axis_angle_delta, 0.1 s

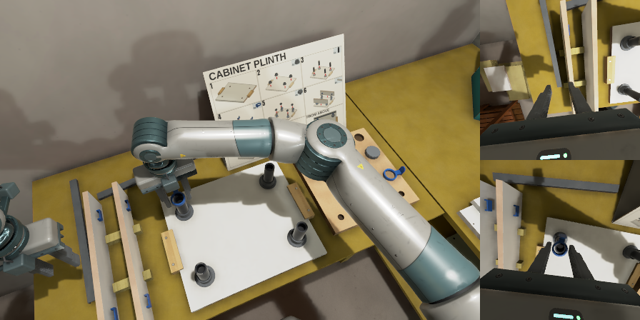R 620 150 111, 0 0 -100, 4 -100 0, 45. L 532 423 168, 0 0 -100, 0 -100 0, 44. Base. Camera 245 114 817, 50 -19 -84, -37 -93 -1

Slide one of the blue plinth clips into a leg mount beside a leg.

right position: -0.1 0.0 0.5; gripper: 5.3
left position: 0.0 0.0 0.0
base: 0.0 0.0 0.0
